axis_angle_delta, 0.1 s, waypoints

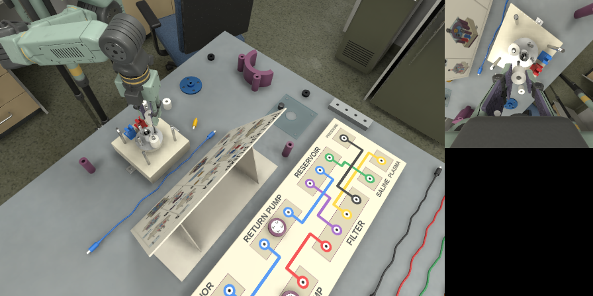R 680 -179 162, 0 0 -100, -86 -52 0, 25. Base. Camera 1098 -389 783, -29 37 -88, 75 66 3

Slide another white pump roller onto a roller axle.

position: 0.1 0.0 -1.0; rotation: -0.51 -0.52 0.68 0.3; gripper: 0.0
base: 0.0 0.0 0.0
